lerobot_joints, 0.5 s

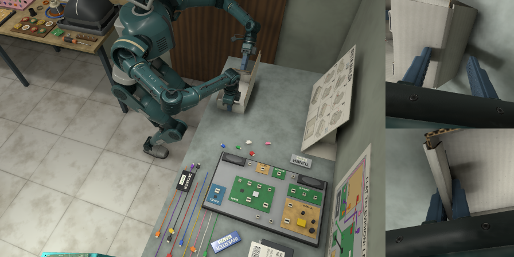R joints 86 35 -96 91 86 -82 58, 494 -156 745, 0 0 -100, 2 100 0, 8. L joints 70 43 -76 90 111 -61 35, 499 82 790, -1 -70 -71, 2 71 -70, 52. Torso joints 241. Base. Camera 705 -1056 1876, -25 52 -81, 94 33 -7
{"right_j1.pos": 86.2, "right_j2.pos": 35.4, "right_j3.pos": -96.1, "right_j4.pos": 91.5, "right_j5.pos": 86.4, "right_j6.pos": -81.8, "right_j7.pos": 57.6, "right_grip.pos": 8, "left_j1.pos": 70.3, "left_j2.pos": 43.1, "left_j3.pos": -75.6, "left_j4.pos": 90.3, "left_j5.pos": 110.7, "left_j6.pos": -61.5, "left_j7.pos": 35.1, "left_grip.pos": 47, "t1.pos": 240.6, "forward.pos": 0.0, "left.pos": 0.0, "turn_left.pos": 0.0}

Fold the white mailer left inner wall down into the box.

{"right_j1.pos": 85.5, "right_j2.pos": 35.2, "right_j3.pos": -96.5, "right_j4.pos": 91.2, "right_j5.pos": 86.0, "right_j6.pos": -81.2, "right_j7.pos": 57.6, "right_grip.pos": 0, "left_j1.pos": 78.7, "left_j2.pos": 34.8, "left_j3.pos": -82.8, "left_j4.pos": 90.0, "left_j5.pos": 102.0, "left_j6.pos": -64.6, "left_j7.pos": 48.6, "left_grip.pos": 47, "t1.pos": 240.6, "forward.pos": 0.0, "left.pos": -0.2, "turn_left.pos": 0.0}
